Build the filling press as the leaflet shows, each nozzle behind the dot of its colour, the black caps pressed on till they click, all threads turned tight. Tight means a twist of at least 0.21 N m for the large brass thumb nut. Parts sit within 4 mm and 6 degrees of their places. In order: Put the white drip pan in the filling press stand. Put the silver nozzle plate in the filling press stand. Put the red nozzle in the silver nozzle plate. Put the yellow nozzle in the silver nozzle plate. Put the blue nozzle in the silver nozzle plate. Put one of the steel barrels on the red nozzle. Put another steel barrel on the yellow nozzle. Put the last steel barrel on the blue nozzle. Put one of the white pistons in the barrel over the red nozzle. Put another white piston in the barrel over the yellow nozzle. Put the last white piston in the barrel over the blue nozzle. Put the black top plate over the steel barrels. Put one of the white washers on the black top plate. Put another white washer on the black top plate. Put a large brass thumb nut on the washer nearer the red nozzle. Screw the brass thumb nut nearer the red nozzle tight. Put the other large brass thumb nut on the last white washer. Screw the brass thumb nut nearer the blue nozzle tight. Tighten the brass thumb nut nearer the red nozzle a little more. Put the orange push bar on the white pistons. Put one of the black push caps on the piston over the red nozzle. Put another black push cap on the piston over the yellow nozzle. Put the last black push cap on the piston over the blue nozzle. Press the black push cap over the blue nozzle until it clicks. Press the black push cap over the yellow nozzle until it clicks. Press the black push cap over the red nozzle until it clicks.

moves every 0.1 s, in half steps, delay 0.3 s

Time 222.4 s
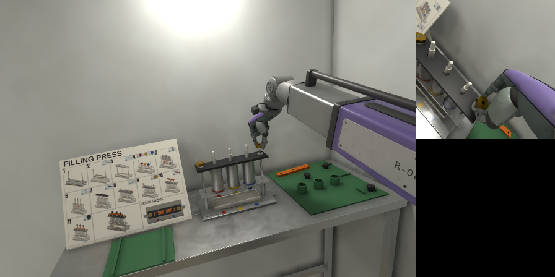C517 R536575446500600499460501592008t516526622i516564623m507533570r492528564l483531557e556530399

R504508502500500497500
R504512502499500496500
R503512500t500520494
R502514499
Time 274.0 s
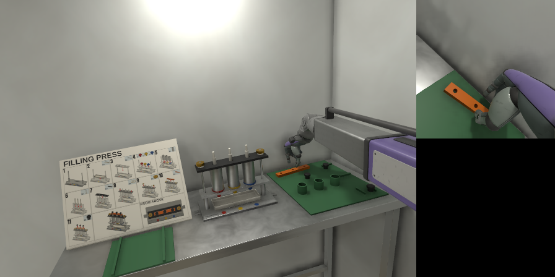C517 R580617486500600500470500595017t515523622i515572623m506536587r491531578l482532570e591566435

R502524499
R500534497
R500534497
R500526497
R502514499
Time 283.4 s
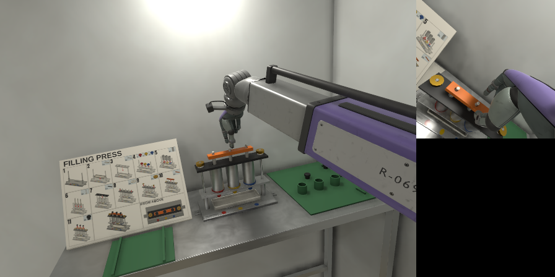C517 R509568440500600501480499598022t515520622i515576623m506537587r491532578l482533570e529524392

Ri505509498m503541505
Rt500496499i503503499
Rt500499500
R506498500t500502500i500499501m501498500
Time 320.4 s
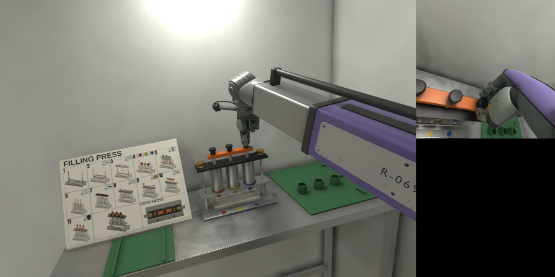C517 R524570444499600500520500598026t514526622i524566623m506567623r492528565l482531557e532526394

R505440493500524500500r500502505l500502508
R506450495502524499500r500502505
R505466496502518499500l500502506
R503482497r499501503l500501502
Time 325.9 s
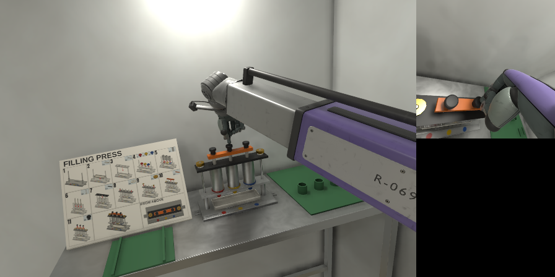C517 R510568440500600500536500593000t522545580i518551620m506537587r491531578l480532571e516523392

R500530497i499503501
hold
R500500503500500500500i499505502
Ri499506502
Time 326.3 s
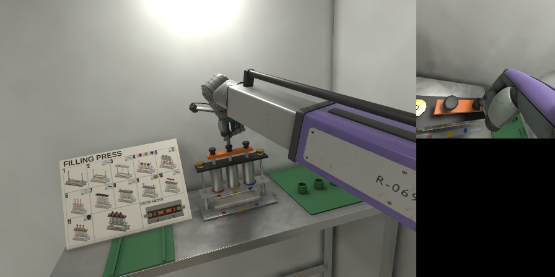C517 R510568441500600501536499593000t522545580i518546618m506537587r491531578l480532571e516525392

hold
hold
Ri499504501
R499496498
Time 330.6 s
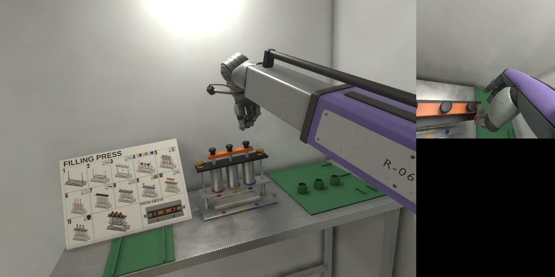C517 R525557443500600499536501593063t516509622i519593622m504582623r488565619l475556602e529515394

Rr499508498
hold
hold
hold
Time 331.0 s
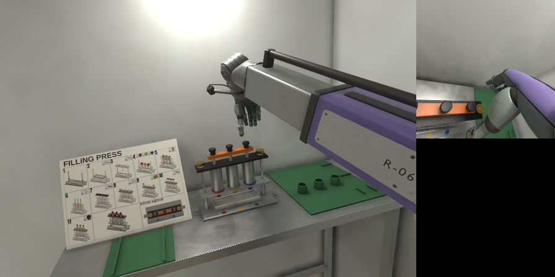C517 R525557443500600499536501593093t515491622i521603619m504604623r488601621l472598600e529515394

hold
hold
hold
hold
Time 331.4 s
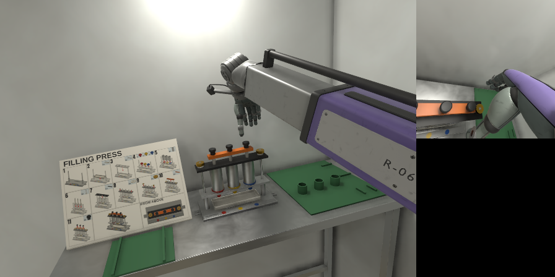C517 R525557443500600499536501593093t515490622i521603619m504605623r487606619l472601599e529515394

hold
hold
hold
hold
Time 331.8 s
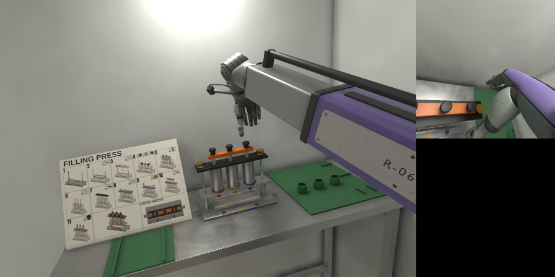C517 R525557443500600499536501593093t515490622i521603619m504605623r487606619l472601598e529515394

done
